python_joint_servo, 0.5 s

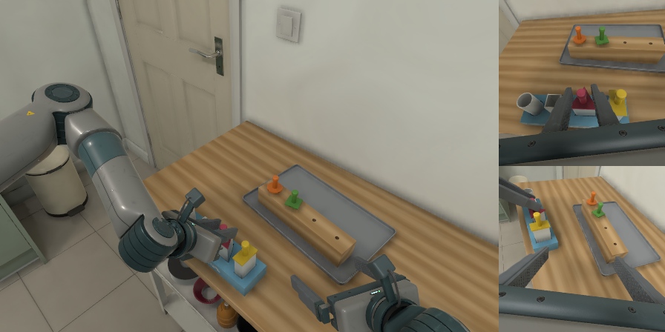R joints 11 76 -18 140 -117 46 17, 507 -273 155, 60 52 -62, 65 -76 0, 128. L joints 90 12 -107 133 -146 98 115, 544 -26 127, 74 -11 -66, -16 -99 -1, 36. Torso joints 653. Camera 131 -259 719, 70 29 -65, 39 -92 1
right.servo_j([0.200, 1.325, -0.306, 2.447, -2.034, 0.809, 0.291])
right.gripper.move(0.128)
left.servo_j([1.575, 0.210, -1.876, 2.319, -2.550, 1.717, 2.005])
left.gripper.move(0.036)
torso.move(0.653)

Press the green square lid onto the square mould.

right.servo_j([0.201, 1.324, -0.307, 2.446, -2.034, 0.810, 0.290])
left.servo_j([1.677, 0.296, -1.821, 2.097, -2.488, 1.269, 1.631])
left.gripper.move(0.039)
